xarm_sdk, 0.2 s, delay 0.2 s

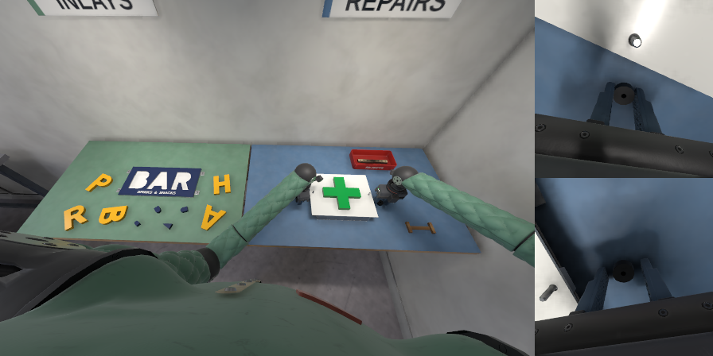R 693 -417 15, 0 0 -100, 17 -99 0, 46. L 623 -31 15, 0 0 -100, -93 -37 0, 26. Base. Camera 133 10 859, 56 13 -82, 22 -98 -1
right.set_servo_cartesian([693.3, -416.8, 15.1, -180.0, 0.1, 9.8])
right.set_gripper_position(353)
left.set_servo_cartesian([622.9, -31.3, 15.1, 179.9, -0.1, -68.5])
left.set_gripper_position(203)
base.move(0.0, 0.0, 0.0)

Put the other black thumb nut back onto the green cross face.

right.set_servo_cartesian([693.2, -416.7, 15.3, -180.1, 0.0, 9.8])
right.set_gripper_position(129)
left.set_servo_cartesian([622.9, -31.1, 14.5, 180.0, -0.1, -68.5])
left.set_gripper_position(128)
base.move(0.0, 0.2, 0.0)
